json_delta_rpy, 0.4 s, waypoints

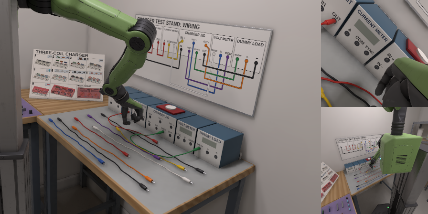R 185 -522 57, -14 -11 -99, 49 -87 3, 11, tips 17 29 106, 17 65 108, 6 43 75, -10 41 66. Base. Camera -970 -275 536, 91 -29 -31, -27 -96 11

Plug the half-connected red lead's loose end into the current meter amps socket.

{"arm": {"position": {"x": 92.4, "y": 43.6, "z": -2.5}, "rotation": {"roll": 9.0, "pitch": -13.9, "yaw": 1.7}, "thumb": {"thumb_x": -0.1, "thumb_y": -0.2, "thumb_z": 0.0}, "index": {"index_x": -0.4, "index_y": 0.0, "index_z": -0.1}, "middle": {"middle_x": 0.0, "middle_y": 0.0, "middle_z": 0.1}, "ring": {"ring_x": 0.0, "ring_y": 0.0, "ring_z": 0.1}}, "base": {"forward": 0.1, "left": 0.0, "turn_left": 0.0}}
